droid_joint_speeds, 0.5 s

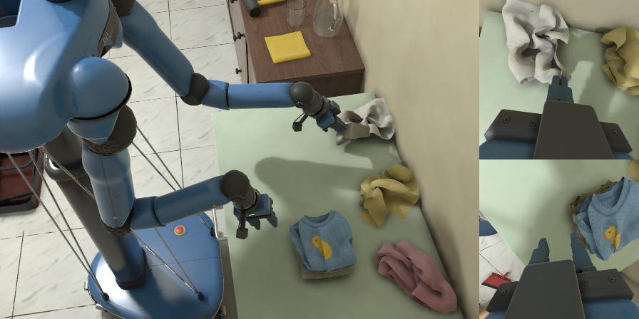R joints 3 -16 130 1 -94 -83, 397 -226 927, 34 1 -94, 93 -17 33, 40. L joints -15 22 76 -11 -61 17, 690 90 908, 62 0 -79, 0 -100 -1, 2. Torso joints 735. Base. Camera 297 -898 2172, 4 58 -81, 99 -13 -5

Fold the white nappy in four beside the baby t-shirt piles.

[0.00, 0.00, 0.00, 0.00, 0.00, 0.00, 0.58, -0.01, -0.17, 0.68, -0.03, -0.32, -0.34, 1.00, 0.000, 0.000, 0.000, 0.000]
